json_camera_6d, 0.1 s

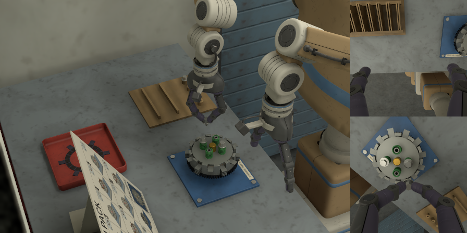R 79 2 1498, 4 76 65, -93 -21 30, 6, tips 0 -12 145, 0 11 146. L 205 99 1243, 3 77 64, -39 -58 72, 126, tips 0 75 146, 0 -74 147. Base. Camera 1128, -3 -77 -64
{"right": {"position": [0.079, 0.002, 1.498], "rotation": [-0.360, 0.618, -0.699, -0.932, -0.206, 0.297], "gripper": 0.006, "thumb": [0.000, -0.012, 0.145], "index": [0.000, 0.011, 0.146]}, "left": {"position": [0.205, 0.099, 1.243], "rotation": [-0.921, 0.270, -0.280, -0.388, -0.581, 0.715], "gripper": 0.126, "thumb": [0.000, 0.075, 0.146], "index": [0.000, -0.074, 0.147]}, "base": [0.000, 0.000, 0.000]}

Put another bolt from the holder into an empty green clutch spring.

{"right": {"position": [0.084, 0.036, 1.465], "rotation": [-0.024, 0.641, -0.767, -0.999, 0.010, 0.039], "gripper": 0.000, "thumb": [0.000, 0.003, 0.138], "index": [0.000, -0.011, 0.135]}, "left": {"position": [0.206, 0.100, 1.243], "rotation": [-0.921, 0.270, -0.280, -0.388, -0.583, 0.714], "gripper": 0.126, "thumb": [0.000, 0.075, 0.146], "index": [0.000, -0.074, 0.147]}, "base": [0.000, 0.000, 0.000]}
